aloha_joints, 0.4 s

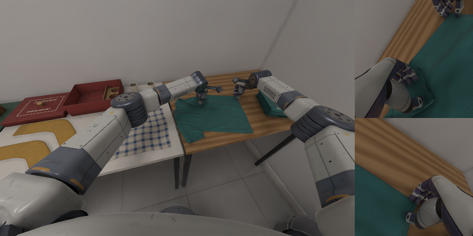R joints 78 32 -79 42 71 -47 13, 791 -343 26, 3 0 -100, 100 -1 3, 25, tips 15 27 124, 21 67 126, 4 67 125, -13 68 122, -27 70 109. L joints 78 -4 -83 47 54 -55 37, 718 -109 34, 3 -1 -100, -93 35 -4, 35, tips 15 -22 124, 21 -71 125, 4 -72 125, -13 -72 122, -27 -74 109. Torso joints 626. Base. Head 4 48. Camera 128 5 516, 67 5 -74, 7 -100 0
[1.370, -0.075, -1.445, 0.816, 0.938, -0.958, 0.652, 0.37, 0.015, -0.022, 0.124, 0.021, -0.071, 0.125, 0.004, -0.072, 0.125, -0.013, -0.072, 0.122, -0.027, -0.074, 0.109, 1.358, 0.557, -1.374, 0.727, 1.243, -0.827, 0.235, 0.26, 0.015, 0.027, 0.124, 0.021, 0.067, 0.126, 0.004, 0.067, 0.125, -0.013, 0.068, 0.122, -0.027, 0.070, 0.109, 0.626, 0.000, 0.000, 0.000, 0.069, 0.839]

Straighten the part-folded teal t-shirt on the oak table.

[1.351, -0.087, -1.448, 0.788, 0.930, -0.937, 0.645, 0.37, 0.015, -0.023, 0.124, 0.021, -0.071, 0.125, 0.004, -0.072, 0.125, -0.013, -0.070, 0.122, -0.027, -0.072, 0.109, 1.335, 0.551, -1.370, 0.717, 1.237, -0.804, 0.234, 0.25, 0.015, 0.029, 0.124, 0.021, 0.066, 0.125, 0.004, 0.067, 0.126, -0.013, 0.064, 0.122, -0.027, 0.067, 0.109, 0.626, 0.000, 0.000, 0.000, 0.069, 0.839]
